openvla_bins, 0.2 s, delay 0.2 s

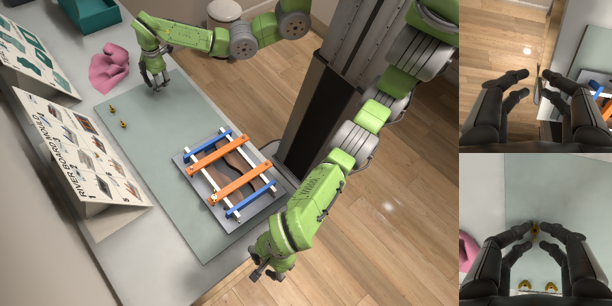R -274 -259 1211, -7 52 85, 74 60 -30, 13, tips 19 -14 146, 18 14 147, -18 14 147, -18 -14 146. L 98 278 826, -7 52 85, -72 -62 31, 20, tips 19 18 147, 18 -18 147, -18 -18 146, -18 17 146. Base. Camera 1789, 7 -52 -85

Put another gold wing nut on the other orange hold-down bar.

128 128 130 128 128 128 7 128 130 128 128 126 128 128 126 128 128 130 128 128 128 128 128 128 128 40 128 128 128 128 128 128 128 128 128 128 128 128 128 128 128
